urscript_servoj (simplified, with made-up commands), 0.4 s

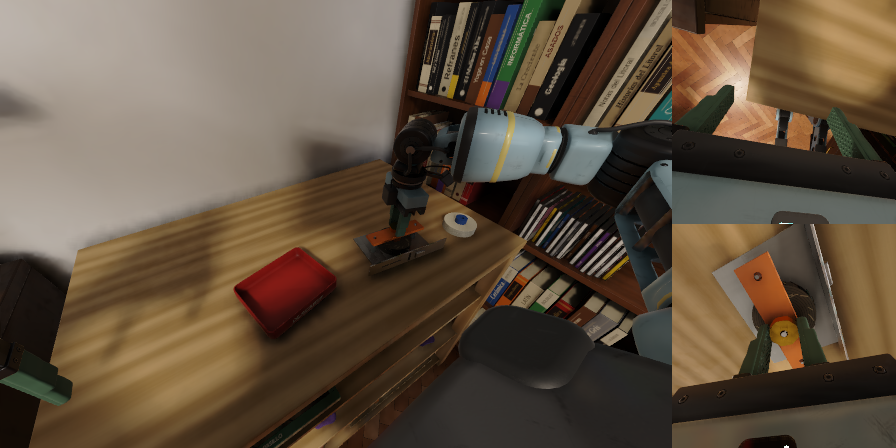R joints 140 70 -111 101 -85 84 -39, 499 -430 63, 1 1 -100, -93 38 -1, 31. L joints 135 47 -86 118 -76 97 -107, 441 193 159, 0 0 -100, 0 -100 0, 110. Torso joints 313. Base. Head -35 40. Camera 213 -49 444, 63 -44 -64, -57 -82 0
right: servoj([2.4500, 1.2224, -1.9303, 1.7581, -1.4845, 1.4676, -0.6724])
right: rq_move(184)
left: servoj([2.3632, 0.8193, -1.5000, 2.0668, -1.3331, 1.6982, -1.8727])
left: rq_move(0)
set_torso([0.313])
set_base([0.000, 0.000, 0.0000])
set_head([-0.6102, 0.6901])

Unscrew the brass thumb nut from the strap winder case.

right: servoj([2.4407, 1.2224, -1.9200, 1.7607, -1.4909, 1.4667, -1.5447])
right: rq_move(254)
left: servoj([2.3616, 0.8200, -1.5008, 2.0670, -1.3344, 1.6971, -1.8736])
set_base([0.000, 0.000, -0.0004])
